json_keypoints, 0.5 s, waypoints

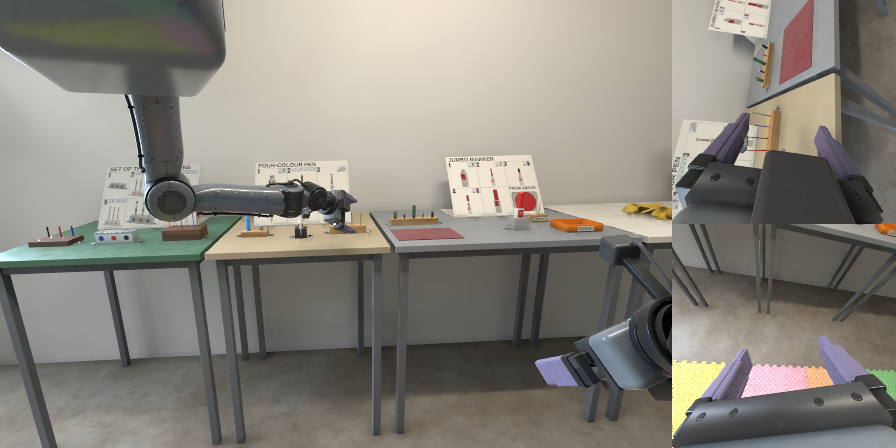R 444 -307 83, 42 64 -65, 91 -29 30, 94. L 558 441 109, 83 35 -44, -28 -42 -86, 94. Base. Camera 12 -477 340, 46 86 -24, 88 -47 -2
{"right": {"points": [393.6, -383.1, 160.3, 392.4, -289.9, 65.6, 495.8, -323.5, 99.8]}, "left": {"points": [458.9, 398.6, 161.1, 542.3, 416.8, 59.3, 574.3, 464.2, 157.9]}, "base": [0.0, 0.0, 0.000]}

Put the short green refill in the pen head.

{"right": {"points": [393.8, -382.9, 160.9, 392.6, -289.7, 66.2, 496.0, -323.4, 100.5]}, "left": {"points": [488.8, 450.3, 187.5, 580.7, 469.0, 93.4, 576.0, 549.6, 173.8]}, "base": [0.0, -0.2, 0.000]}
